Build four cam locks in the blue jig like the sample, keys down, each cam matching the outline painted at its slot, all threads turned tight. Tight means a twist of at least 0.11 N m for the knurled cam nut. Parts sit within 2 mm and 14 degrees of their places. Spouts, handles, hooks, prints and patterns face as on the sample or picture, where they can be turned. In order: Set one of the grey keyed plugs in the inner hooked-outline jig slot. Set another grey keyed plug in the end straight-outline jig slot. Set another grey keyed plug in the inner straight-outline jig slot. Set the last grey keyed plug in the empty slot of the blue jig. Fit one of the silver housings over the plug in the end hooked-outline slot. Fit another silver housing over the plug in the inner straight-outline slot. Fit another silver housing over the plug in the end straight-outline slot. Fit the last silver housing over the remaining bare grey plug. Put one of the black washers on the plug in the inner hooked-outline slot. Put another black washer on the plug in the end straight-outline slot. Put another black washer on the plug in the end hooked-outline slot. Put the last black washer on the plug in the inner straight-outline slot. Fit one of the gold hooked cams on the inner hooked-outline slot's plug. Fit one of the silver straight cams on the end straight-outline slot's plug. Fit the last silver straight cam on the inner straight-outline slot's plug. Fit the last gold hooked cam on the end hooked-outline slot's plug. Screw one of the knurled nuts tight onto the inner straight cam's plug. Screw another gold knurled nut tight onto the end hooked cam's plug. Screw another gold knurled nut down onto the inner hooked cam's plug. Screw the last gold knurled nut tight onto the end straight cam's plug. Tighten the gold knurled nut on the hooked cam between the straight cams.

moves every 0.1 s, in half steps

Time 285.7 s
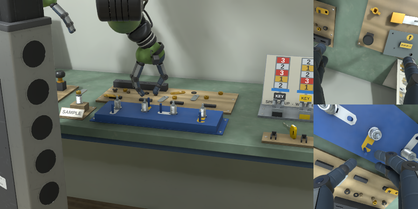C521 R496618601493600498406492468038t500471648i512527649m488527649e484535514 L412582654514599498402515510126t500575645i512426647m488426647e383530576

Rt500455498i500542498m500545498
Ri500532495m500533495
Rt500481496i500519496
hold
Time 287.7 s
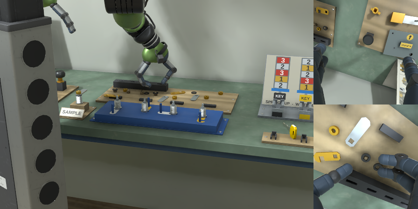C521 R501627637500600500405500468038t500471630i512527631m488526631e484537552 L412582654514599498402515510126t500575645i512426647m488426647e382530576

Rt500506499i500494499m500494499
Rt500506500i500495500m500495500
Rt500505500i500495500
Rt500502499i500498499m500498499
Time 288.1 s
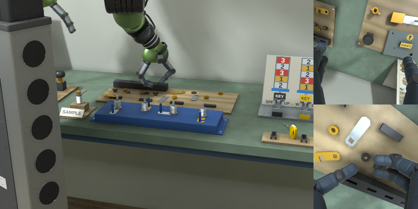C521 R501627638500600500405500468023t500479630i512520631m488518631e484537552 L412582654514599498402515510126t500575645i512426647m488426647e383530576

Rt500502500i500497500m500499500
R501504498t500502499i500499499m500498499
R501512498t500501500i500499500m500500501
R500522500t500502500i500499500m500499500
R500530500t500500501m500501500
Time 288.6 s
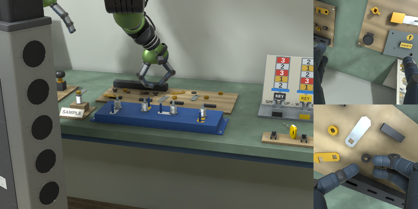C521 R501628638500600500405500468019t500481629i512518630m488517631e484537553 L412582654514599498402515510126t500575645i512426647m488426647e383530576

R500530500
R499526497501500498500
R499520497
R499514497
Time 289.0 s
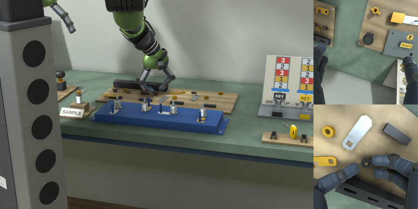C521 R501633638500600500405500468019t500481630i512517630m488518630e484537555 L412582654514599498402515510126t500575645i512426647m488426647e383530576

hold
hold
R500502500
Rt500505499i500496500m500496500
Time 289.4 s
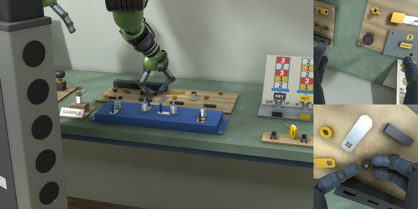C521 R501634638500600501405500468019t500481630i512517630m488518630e484536556 L412582654514599498402515510126t500575645i512426647m488426647e383530576

Rm500495500
Rt500505500i500495500
R499498497t500505500i500495500m500495500
Rt500505500i500495500m500495500
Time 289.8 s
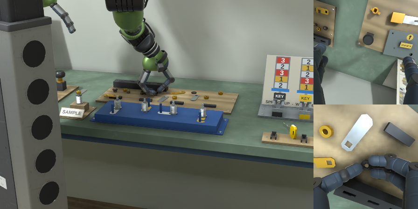C521 R501634638500600501405501468010t500486629i512513630m488513630e484536556 L412582654514599498402515510126t500575645i512426647m488426647e383530576

Rt500501500i500499500m500499500
Rt500501499i500499499m500499499
Rt500505497i500496498m500496498
Rt500504498i500497499m500497499
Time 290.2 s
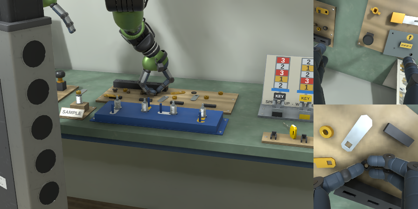C521 R501634638500600501405501468005t500489629i512511630m488511630e484536556 L412582654514599498402515510126t500575645i512426647m488426647e383530576

Rt500503499
Rt500504498m500497499
Ri500497498
hold
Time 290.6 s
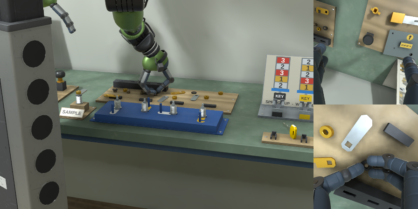C521 R501634638500600501405501468004t500489629i512510630m488511630e484536556 L412582654514599498402515510126t500575645i512426647m488426647e383530576

Rt500505497
Ri500497499
hold
hold
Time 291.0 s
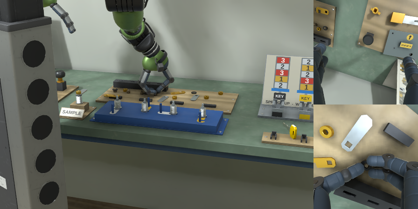C521 R501634638500600501405501468004t500489629i512510630m488511630e484536556 L412582654514599498402515510126t500575645i512426647m488426647e383530576

R499488497
R499474494
R495460475
R492454451499498497500
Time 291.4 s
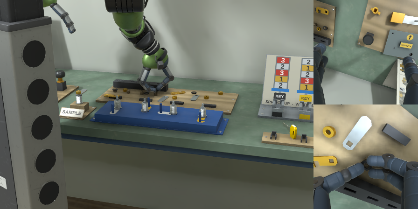C521 R501631637500600501405501468004t500489629i512510630m488511630e484537554 L412582654514599498402515510126t500575645i512426647m488426647e383530576

R485454418501498496500
R482454394502496494500
R479456377502496494500t500506497m500496498
R479458370502496494500t500506496i500496498m500495498
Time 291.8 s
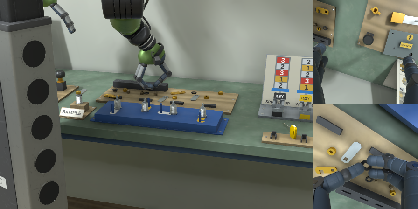C521 R499624623503600501406503466004t500489629i512510630m488511630e484538536 L412582654515599498402515510126t500575645i512426647m488426647e383530576

R479460370502496494500t500507496
R479460370503496492500
R479464370503496492500
R479470373502496494500
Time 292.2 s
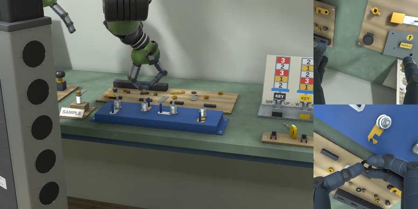C521 R496618603507600503407507464004t500489629i512510630m488511630e487535515 L412582654515599498402515510126t500575645i512426647m488426647e383530576

R485492396502496494500
R490514426
R493520459502498497500
R498516482501500498500t500505497i500497499m500497498
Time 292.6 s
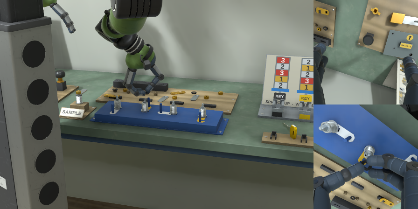C521 R494617590509599504408510463004t500489629i512510630m488511630e493531505 L412582654514599499402515510126t500575645i512426647m488426647e383530576

hold
hold
hold
R498500499
hold
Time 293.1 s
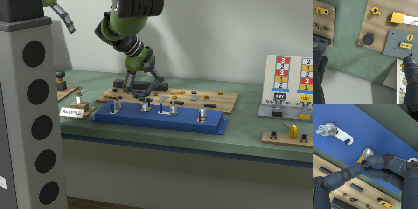C521 R494619589510599504408511463004t500489629i512510630m488511630e494531504 L412582654514599498402515510126t500575645i512426647m488426647e383530576

R498504499500504500500
R500508500499506502500
R500512500
R500514500
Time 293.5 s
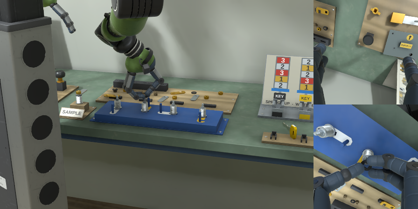C521 R493620589509599504407510465004t500489629i512510630m488511630e493531505 L412582654514599499402515510126t500575645i512426647m488426647e383530576

R498516499
R498516499
R500514500
R500514500
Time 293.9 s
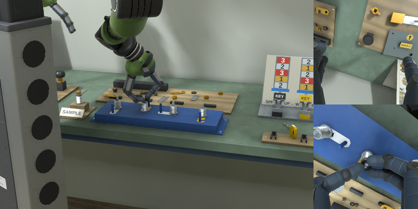C521 R493623589509599504407510466004t500489629i512510630m488511630e493532506 L412582654514599499402515510126t500575645i512426647m488426647e383530576

R500512500
R500512500
hold
hold
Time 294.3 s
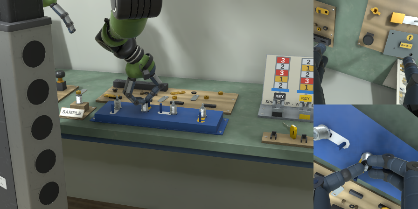C521 R493624589509599504407510466004t500489629i512510630m488511630e493532507 L412582654514599499402515510126t500575645i512426647m488426647e383530576

hold
hold
Rt500503499i500499500m500498500
Rt500500501i500499500m500499500
Rt500498500i500502500m500502500
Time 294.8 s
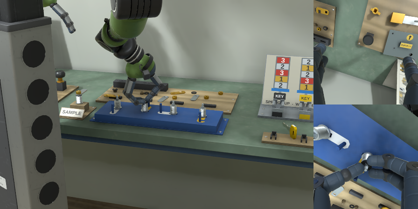C521 R493624589509599504407510466004t500489629i512510630m488511630e493532507 L412582654514599499402515510126t500575645i512426647m488426647e383530576

Rt500497500i500503500m500503500
Rt500495500i500505500m500505500
Rt500493500i500506500m500506500
Rt500494500i500506500
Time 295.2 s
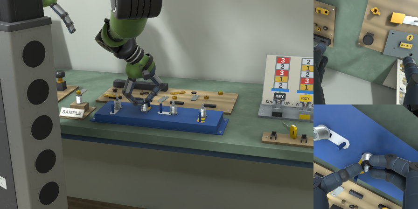C521 R493624589509599504407510466013t500484629i512514630m488515630e493532507 L412582654514599499402515510126t500575645i512426647m488426647e383530576

Rm500504501
hold
Rm500501500
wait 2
R498480499t500501500i500499500m500499500
